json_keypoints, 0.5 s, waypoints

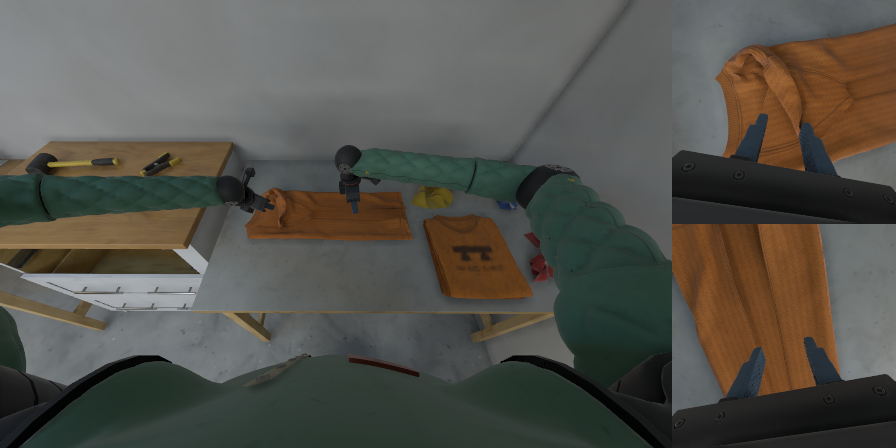R 709 -70 915, 0 -16 -99, -100 0 0, 49. L 710 268 914, 49 -23 -84, -46 -89 -3, 40. Base. Head 0 53. Camera 139 2 1554, 60 0 -80, 0 -100 0
{"right": {"points": [709.1, -51.2, 1033.4, 743.9, -70.5, 915.0, 674.6, -70.2, 914.9]}, "left": {"points": [650.6, 294.7, 1014.7, 695.8, 240.9, 912.8, 723.6, 294.3, 914.7]}, "base": [0.0, 0.0, 0.000], "head": [0.000, 0.919]}

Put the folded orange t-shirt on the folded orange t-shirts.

{"right": {"points": [686.9, 90.6, 1038.1, 721.0, 65.0, 920.8, 652.2, 65.3, 920.9]}, "left": {"points": [732.4, 324.7, 1027.9, 744.0, 266.8, 918.6, 790.6, 311.0, 919.0]}, "head": [-0.001, 0.919]}
